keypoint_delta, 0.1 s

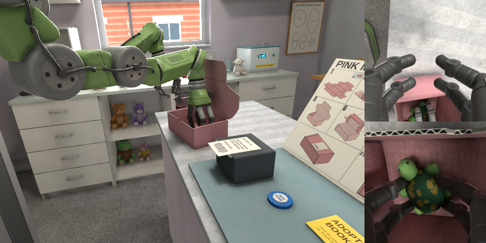R 54 325 776, 7 99 -14, -44 16 88, 37, tips 19 -31 146, 18 22 145, -18 31 146, -18 -23 146. L -66 233 988, 22 98 0, 88 -20 43, 26, tips 19 21 147, 18 -21 147, -18 -21 147, -18 21 147. Base. Camera 1208, -2 35 94, 100 5 0

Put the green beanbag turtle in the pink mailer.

R500506500495502513507498487t500507499i500490497m500490498r500511497 L500500500t500500500i500500500m500500501r500500500 B500500500
